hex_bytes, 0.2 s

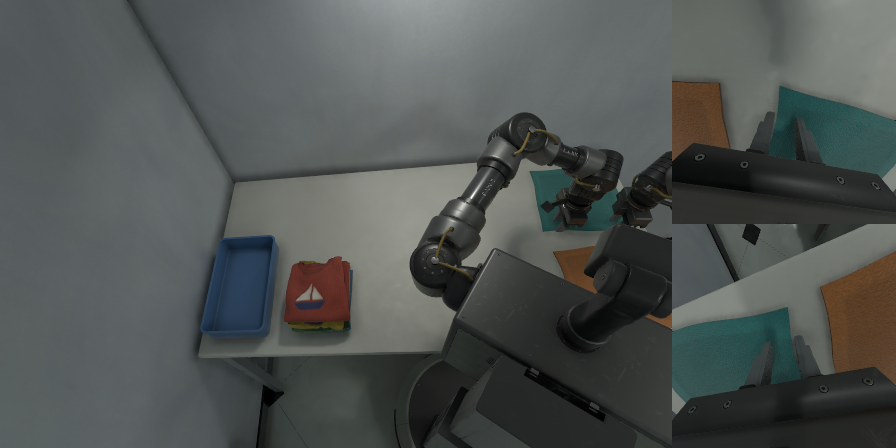R 716 1047 618, 1 100 6, -13 6 -99, 30. L 556 1047 635, 0 100 6, 7 -6 100, 27. Base. Camera 1074, -12 83 55, 99 14 0

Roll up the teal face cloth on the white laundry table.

7FC7FD81D800800800BA27FD7FE8187F3800813C07800800800
